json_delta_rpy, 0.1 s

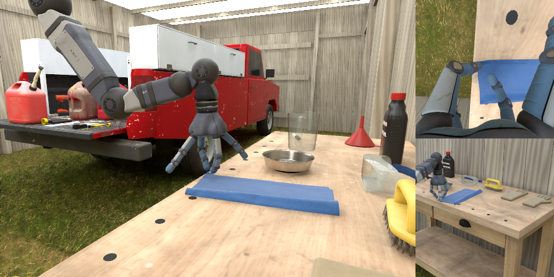R 452 105 131, 5 1 -100, 81 -59 4, 19, tips 0 -18 146, 114 0 129, 0 18 146, -115 0 129. Base. Camera 770 -535 347, -44 88 -19, 89 45 1

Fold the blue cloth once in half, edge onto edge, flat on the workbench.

{"arm": {"position": {"x": -0.8, "y": 0.8, "z": 5.4}, "rotation": {"roll": 0.4, "pitch": -2.0, "yaw": 0.2}, "grip": 0.24, "thumb": {"thumb_x": 0.0, "thumb_y": -3.7, "thumb_z": 0.0}, "middle": {"middle_x": 0.0, "middle_y": 3.5, "middle_z": -0.1}}}
